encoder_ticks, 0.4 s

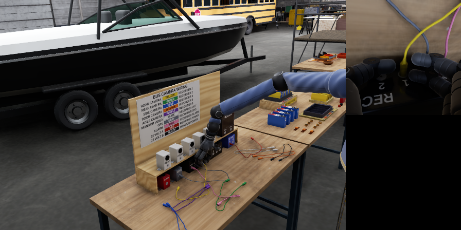R joints 73 59 -99 79 -49 -1 47, 848 -534 32, 26 16 -95, 43 87 26, 22, tips 0 -24 159, 15 22 160, -15 20 159. Torso joints 907. Base. Camera 553 1134 1012, 26 -90 -35, -97 -26 -5
2884,2716,926,2948,1493,2038,2579,22,0,-24,159,15,22,160,-15,20,159,907,0,0,2048

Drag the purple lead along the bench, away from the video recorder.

2894,2723,960,3059,1414,1933,2804,23,0,-23,159,15,22,160,-15,22,160,907,0,0,2049
